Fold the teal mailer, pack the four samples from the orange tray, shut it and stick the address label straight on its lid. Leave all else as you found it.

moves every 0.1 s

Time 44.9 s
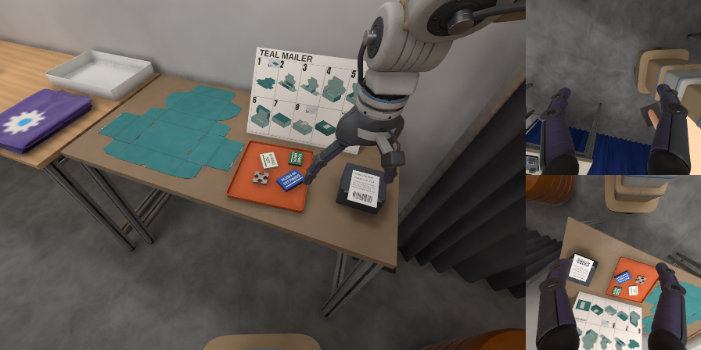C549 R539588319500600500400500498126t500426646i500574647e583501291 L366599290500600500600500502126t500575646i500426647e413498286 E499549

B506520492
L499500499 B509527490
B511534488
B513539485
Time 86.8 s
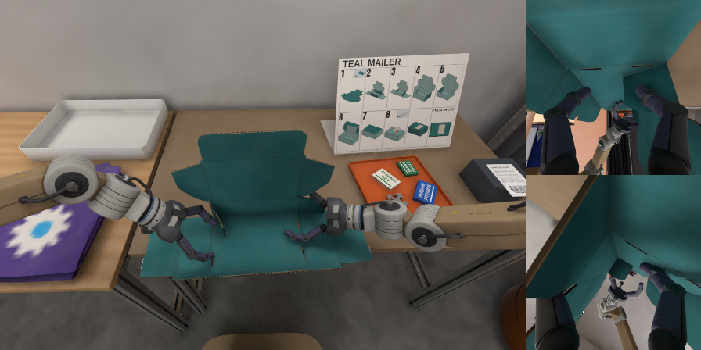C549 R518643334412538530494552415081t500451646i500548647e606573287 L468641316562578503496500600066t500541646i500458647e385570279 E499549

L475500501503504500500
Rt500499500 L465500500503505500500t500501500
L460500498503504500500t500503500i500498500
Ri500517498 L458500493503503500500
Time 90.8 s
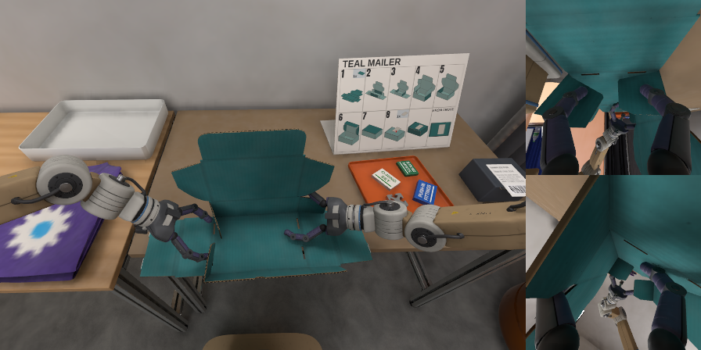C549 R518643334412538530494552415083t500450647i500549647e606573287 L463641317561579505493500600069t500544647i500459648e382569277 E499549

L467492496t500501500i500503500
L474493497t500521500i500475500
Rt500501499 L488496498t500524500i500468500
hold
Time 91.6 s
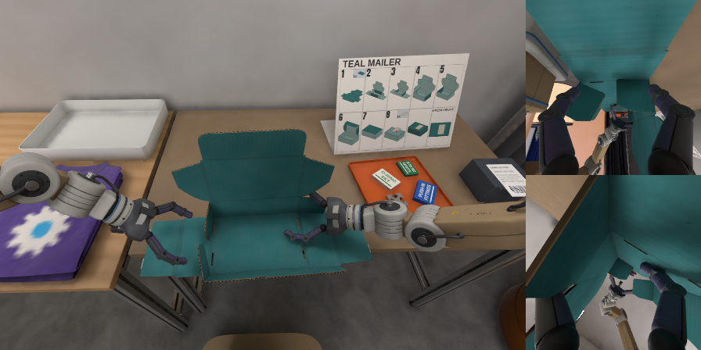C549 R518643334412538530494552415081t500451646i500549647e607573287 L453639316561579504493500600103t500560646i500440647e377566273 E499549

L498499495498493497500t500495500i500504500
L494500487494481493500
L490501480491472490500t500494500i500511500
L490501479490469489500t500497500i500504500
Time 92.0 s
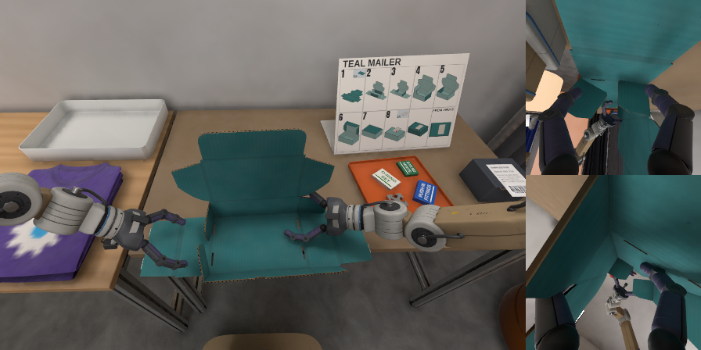C549 R519643334413538530494552415081t500451646i500549647e607573287 L451639312566574514470509595094t500555646i500445647e371567263 E499549

L490501479490469489500t500492500i500511500
Ri500516498 L491501479491469489500t500492500i500504500
L491501479491468488500t500492500i500511500
Rt500499501 L491501478490468488500t500494500i500510500
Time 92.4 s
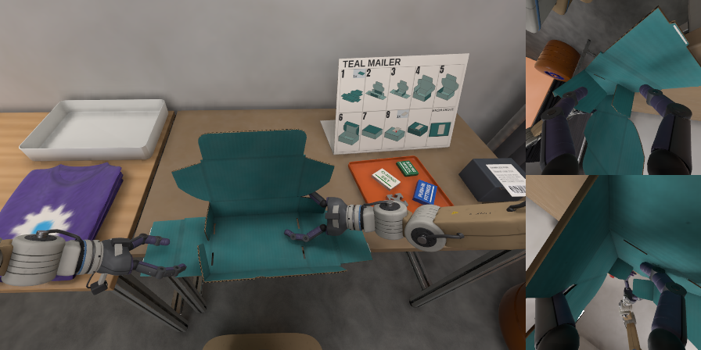C549 R519643334412538530494552415081t500451646i500549647e607573287 L447640305566567534434529570077t500547646i500454647e364566247 E499549

L491501478490468488500t500494500i500511500
L492501479491469489500t500494500i500511500
L492501479491469489500t500493500i500512500
L492501480491469489500t500489500i500510500
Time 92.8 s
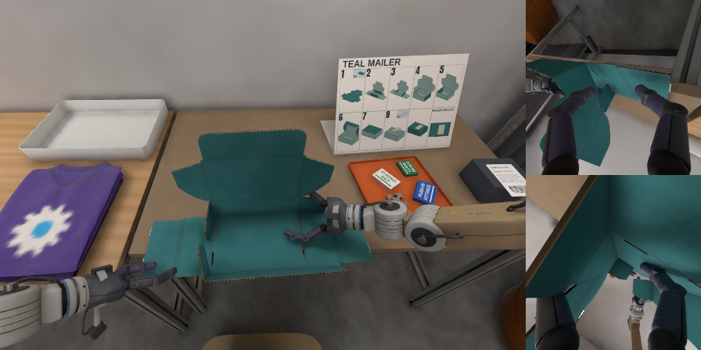C549 R519643335413538530494553415083t500450647i500549647e607573287 L443641296556564552418549529056t500539646i500467647e361565237 E499549

Rt500501500 L493504482493471491500t500488500i500506500
L496511485496475494500t500488500i500506500e509523489
Rt500501499 L499518490501482498500t500495499i500512497e514532491
L501523496504489502500t500496500i500503500
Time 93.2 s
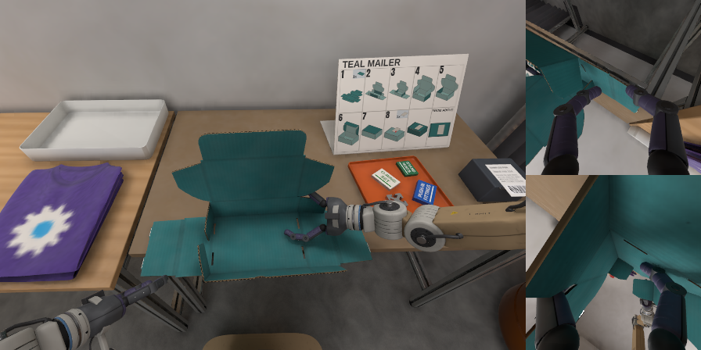C549 R519643335413538530494553415082t500450646i500549647e606573287 L440645291541563566418557496034t500526646i500476647e364573232 E499549

L502521503505495504500t500500501i500498500
L502514513504498503500t500500501i500495501
L502506519503499502500t500501500
L501501521
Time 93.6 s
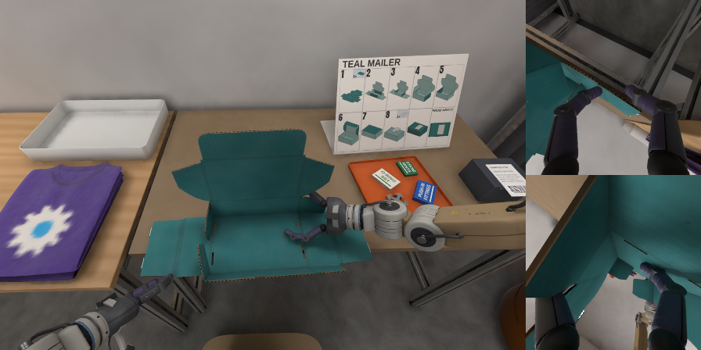C549 R519643335413538530494552415081t500451646i500549647e606573287 L440652295535561571416555495034t500526646i500475647e369582232 E499549

L501495514503505503500t500503500i500497500
L502487504508514507500
L502481497513522510500t500505500i500495500
L502479495515525511500t500504500i500496500
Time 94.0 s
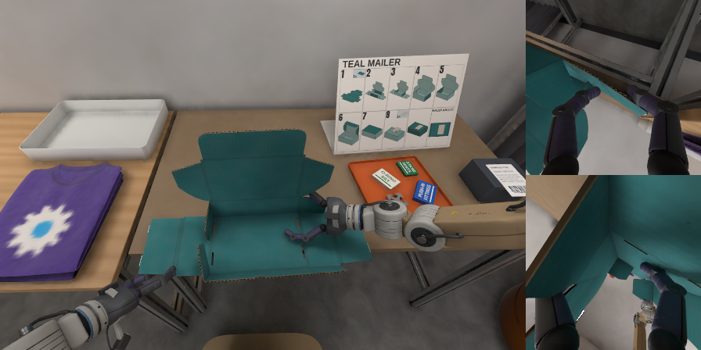C549 R518643335413538530494552415081t500451646i500549647e606573287 L441649299541558571413548510039t500529646i500473647e366577234 E499549

L503479494516525511500t500508499i500494500
L504479494517524511500i500495500
Rt500500501 L506482494519523510500t500510499i500492500
L507485494521522509500
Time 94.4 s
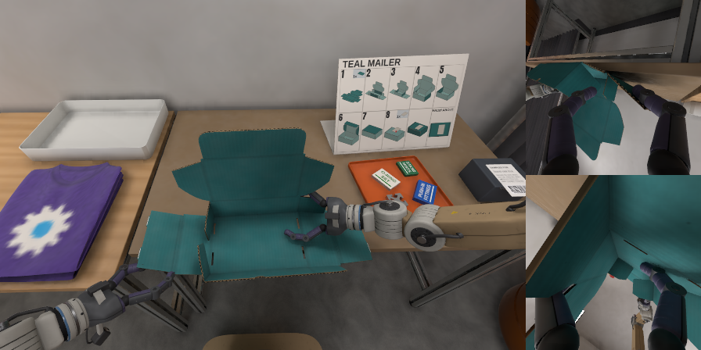C549 R519643335413538530494552415082t500450646i500549647e606573287 L443640296558548566419524554056t500538645i500466647e363570234 E499549

L507488494523521508500t500510500i500492500
Ri500515498 L507488494524520508500t500507500
Rt500501500 L508488495524520508500t500510500i500492500
L510489495524519508500
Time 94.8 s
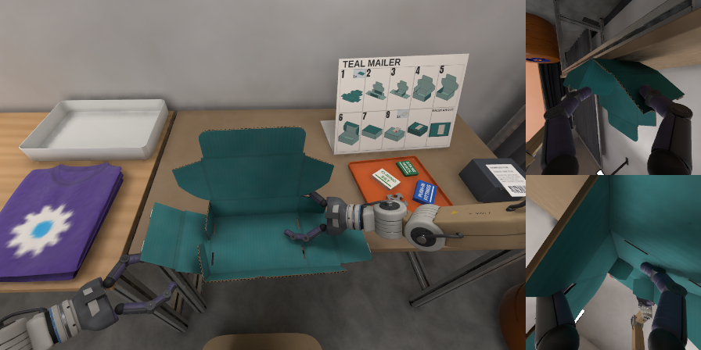C549 R519643335412538530494552415083t500450647i500549647e606573287 L446635294572535560438492578074t500549645i500458647e362568234 E499549

L508492496519515506500
L504496498510508503500t500501500
Rt500501499 L501498499t500498501
Lt500497501
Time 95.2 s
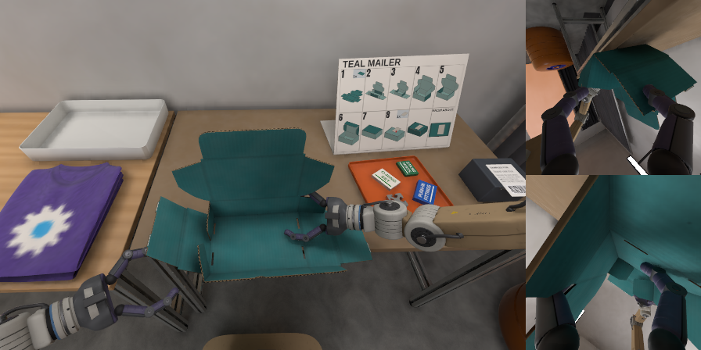C549 R519643335413538530494552415082t500450646i500549646e607573287 L448633293578529556450475583082t500553645i500454647e362569235 E499549

Rt500501500 L501499499t500496501
Rt500501500 Lt500495500
L505498500506503501500t500499500i500496500
Ri500514499 L511497500517509504500
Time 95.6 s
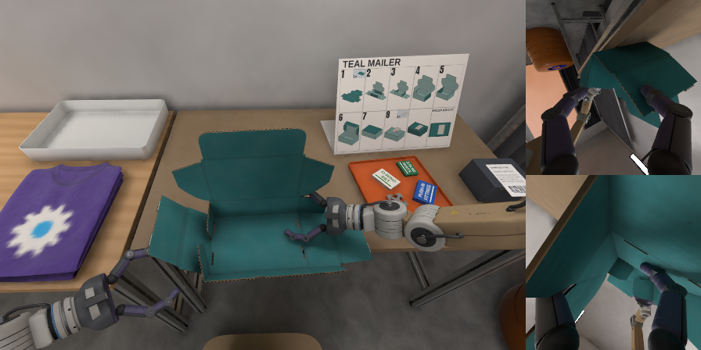C549 R519643335413538530494552415081t500451646i500549646e607573287 L449632293579526555453469583081t500550646i500453647e363569235 E499549

L518496501524513506500t500504500i500494500
L522496502526514508500t500504500
L527494503520513509500e506509516
Rt500500501 L533493502508509512500i500498500e504503518
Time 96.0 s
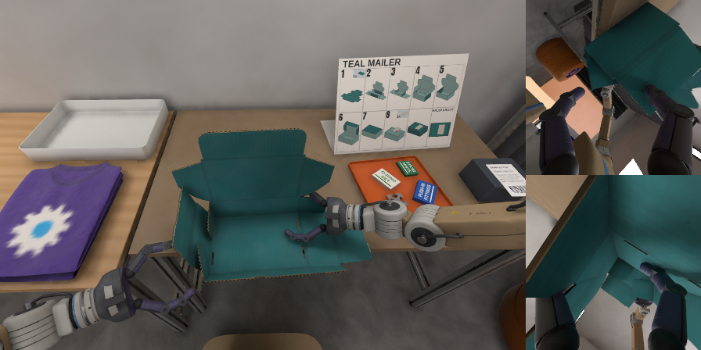C549 R519643335413538530494552415081t500451646i500549647e607573287 L459630294586520546474440575091t500555646i500448647e366574239 E499549

L534493506501506512500
L526494513499503510500t500499500
L518496521499502508500
Rt500500499 L511499526498500507500t500499500
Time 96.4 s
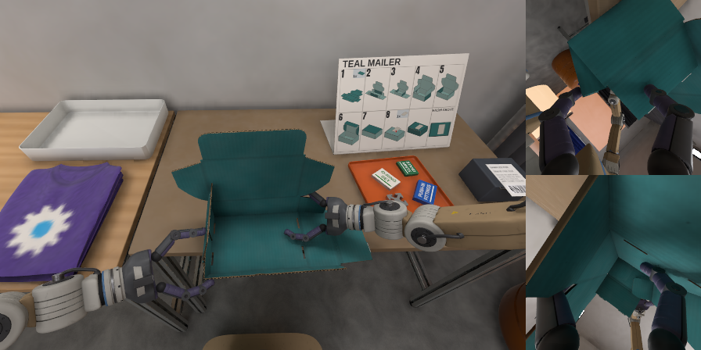C549 R519643335413538530494553415081t500451647i500549647e607573287 L469629300585532542485438577092t500555646i500446647e368576247 E499549

L510501524497497512500t500499500i500501500
L512501515495495521500
L515501506492495527500t500496501i500505501
L515502504488497529500t500492501i500512501
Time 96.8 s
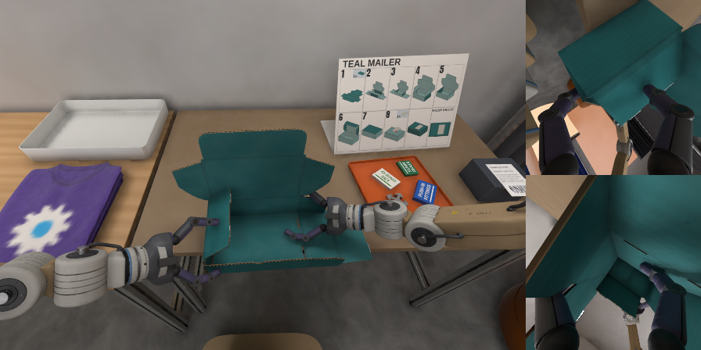C549 R519643335413538530494553415081t500451646i500548647e607573287 L473631306572554544495441581092t500554646i500445646e372577256 E499549

L514503505486500529500t500488500i500519500
Rt500500501 L511504507484503528500
L507507508481503527500i500512500e566464577
L502511507481501528500i500506500e570463562
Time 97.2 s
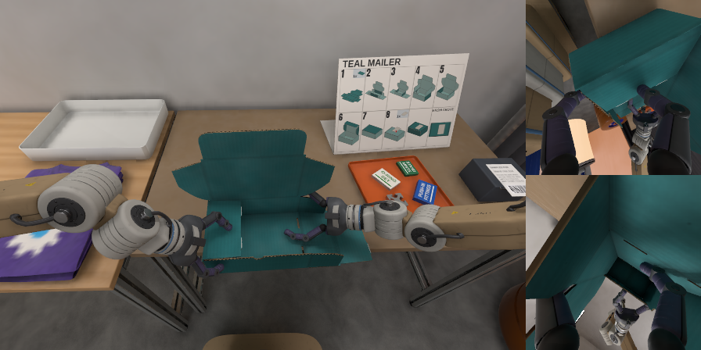C549 R518643334413538530494553415082t500450646i500548647e606573287 L477634308542587524518466592071t500543646i500456647e391568285 E499549

L498510504486503528500t500499500i500504500e568461547
L492506499495511528500t500505500i500498500e561456535
L487502497502519525500t500511500i500491500e552456523
Ri500515498 L485500497505523523500t500512500i500489500e547457515
